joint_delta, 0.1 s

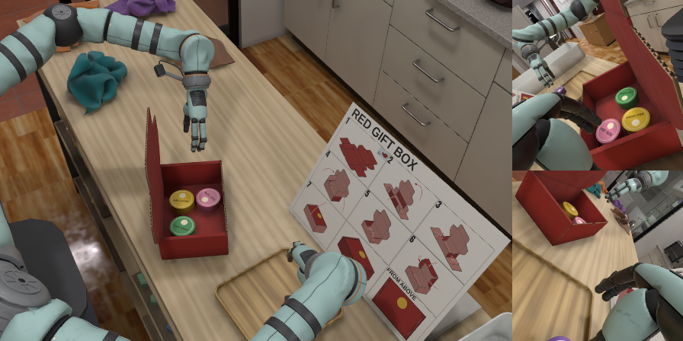R joints 54 61 -32 75 136 -92 -35, 555 -293 941, 2 11 -99, 23 97 11, 73, tips 12 -3 105, 18 82 106, 4 81 105. L joints 97 51 -97 67 -52 87 81, 525 130 974, -26 -5 -96, 13 99 -8, 62, tips 12 -2 104, 18 -76 105, 4 -76 105. Torso joints 235. Base. Camera 180 -770 1897, 34 59 -74, 87 -50 0

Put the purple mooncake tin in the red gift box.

R512489502430502478466499t500500500i500500500m500500500 L500501500501500500500500t500499500i500500500m500500500 B500500500
